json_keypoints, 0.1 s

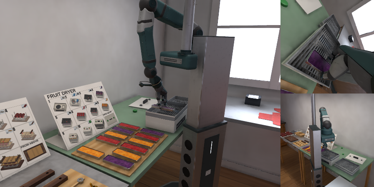R 80 191 146, -33 5 -94, 31 -94 -16, 26, tips 15 18 125, 16 75 125, 6 45 63. Base. Camera -853 974 548, 81 -53 -26, -54 -84 2
{"arm": {"points": [119.2, 185.6, 259.6, 72.9, 213.2, 149.9, 87.4, 169.7, 142.6], "thumb": [15.2, 18.1, 124.6], "index": [15.8, 74.5, 125.2], "middle": [6.1, 44.7, 62.7]}, "base": [0.0, 0.0, 0.000]}

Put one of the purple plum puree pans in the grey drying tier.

{"arm": {"points": [118.9, 185.1, 239.5, 75.4, 206.3, 128.6, 85.0, 177.2, 123.6], "thumb": [15.6, 34.6, 121.9], "index": [17.5, 56.9, 121.3], "middle": [6.1, 44.8, 62.6]}}
